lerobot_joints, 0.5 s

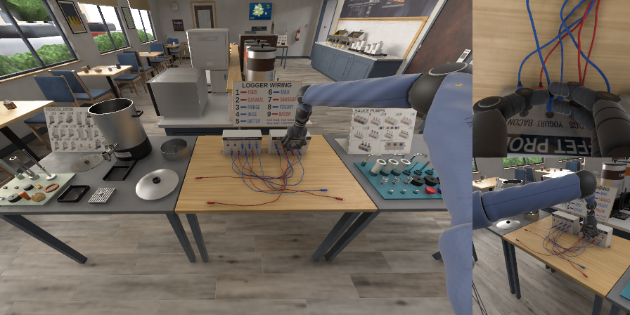R joints 103 33 -123 71 -63 14 40, 974 -350 87, 11 0 -99, -1 100 0, 1, tips 0 -14 159, 15 6 161, -15 12 161. Torso joints 685. Base. Camera 143 -6 711, 77 0 -64, 0 -100 0
{"j1.pos": 103.0, "j2.pos": 32.5, "j3.pos": -123.2, "j4.pos": 71.0, "j5.pos": -63.3, "j6.pos": 14.2, "j7.pos": 39.9, "grip.pos": 1, "thumb_x.pos": 0.0, "thumb_y.pos": -14.4, "thumb_z.pos": 159.3, "index_x.pos": 15.2, "index_y.pos": 5.7, "index_z.pos": 161.1, "middle_x.pos": -15.2, "middle_y.pos": 12.3, "middle_z.pos": 161.2, "t1.pos": 685.0, "forward.pos": 0.0, "left.pos": 0.0, "turn_left.pos": 0.0}

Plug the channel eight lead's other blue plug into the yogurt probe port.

{"j1.pos": 102.7, "j2.pos": 31.9, "j3.pos": -123.2, "j4.pos": 69.7, "j5.pos": -63.3, "j6.pos": 14.7, "j7.pos": 39.4, "grip.pos": 0, "thumb_x.pos": 0.0, "thumb_y.pos": 3.7, "thumb_z.pos": 147.4, "index_x.pos": 15.2, "index_y.pos": -9.3, "index_z.pos": 151.3, "middle_x.pos": -15.2, "middle_y.pos": -3.6, "middle_z.pos": 152.2, "t1.pos": 685.0, "forward.pos": 0.0, "left.pos": 0.0, "turn_left.pos": 0.0}
